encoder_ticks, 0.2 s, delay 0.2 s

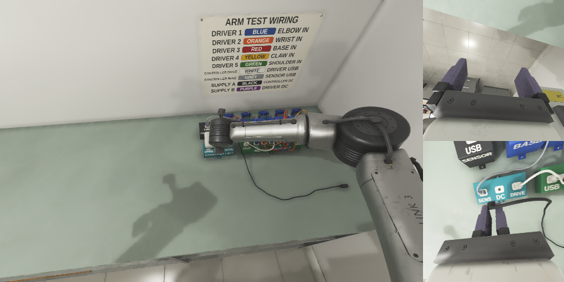R joints 95 25 -111 92 66 -63 82, 624 -102 942, 45 -2 -89, -9 -100 -2, 12. L joints 158 76 -125 128 121 -106 52, 311 366 1218, 0 0 -100, 0 -100 0, 94. Torso joints 328. Base. Head -10 52. Camera 234 -13 1471, 61 -11 -79, -17 -98 0
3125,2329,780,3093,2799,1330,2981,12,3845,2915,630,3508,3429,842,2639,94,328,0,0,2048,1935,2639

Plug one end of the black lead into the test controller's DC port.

3092,2329,773,3029,2777,1372,2930,0,3845,2914,630,3508,3430,842,2639,94,328,0,0,2048,1936,2639
